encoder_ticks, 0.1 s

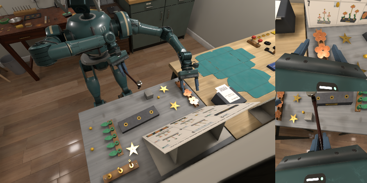R joints 110 6 -92 111 -104 82 90, 394 89 147, 51 17 -84, 31 -95 -1, 13. L joints 39 70 -39 89 -100 38 -11, 598 431 47, 79 -22 -58, -31 -95 -7, 76. Torso joints 288. Base. Camera 934 -53 694, -56 23 -79, 40 92 -2
3303,2115,1006,3313,869,2981,3077,13,2494,2843,1609,3060,907,2476,1923,76,288,0,0,2048

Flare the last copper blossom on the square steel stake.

3304,2115,1006,3314,867,2981,3078,0,2575,2762,1610,2955,931,2552,1868,76,288,0,0,2048
